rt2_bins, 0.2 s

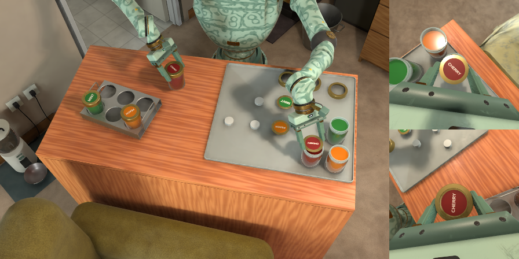R 532 -162 140, 20 46 -86, 92 -40 0, 74. L 745 378 118, 44 34 -83, 59 -80 -1, 65. Base. Camera 1493 249 1297, -51 -20 -84, -23 97 -9

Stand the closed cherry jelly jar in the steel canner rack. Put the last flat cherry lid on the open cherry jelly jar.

0 150 92 128 128 128 109 106 132 131 124 128 128 128 118 128 128 128
